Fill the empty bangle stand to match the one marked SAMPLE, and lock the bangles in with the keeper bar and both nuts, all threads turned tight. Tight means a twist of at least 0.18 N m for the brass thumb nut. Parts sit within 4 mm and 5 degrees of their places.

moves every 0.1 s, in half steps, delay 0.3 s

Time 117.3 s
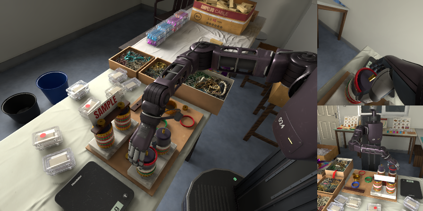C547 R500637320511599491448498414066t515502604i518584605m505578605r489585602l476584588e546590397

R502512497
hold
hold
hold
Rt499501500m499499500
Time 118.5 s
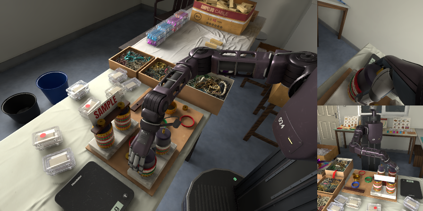C547 R500645320511599491448498414072t515499604i518587605m505580605r489587602l476585587e546595396

R502468501
R499438506t499501500
R493422526e503454523
R484426549
R477468573
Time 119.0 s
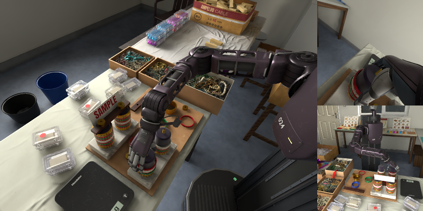C547 R499643320511599491448498414079t513493604i518585606m504585605r489586602l477584588e546593397

R472518584
R473560582
R476580570
R482590552502500501500
R486588538
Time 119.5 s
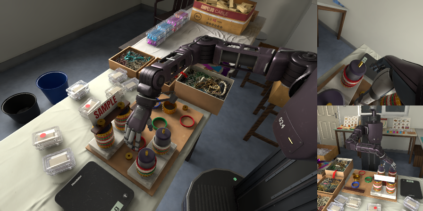C547 R495632335511599491448498414079t513494604i518585606m504585605r489585602l477584588e549588404

R494574522
R499554509e502522492
R501526503
R501508498
hold
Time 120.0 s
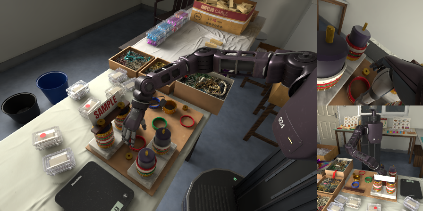C547 R490654348511599491448498414079t513494604i518585606m504585605r489585602l477584588e552600404

hold
R501516498
R501532498
R502534497
R502528497
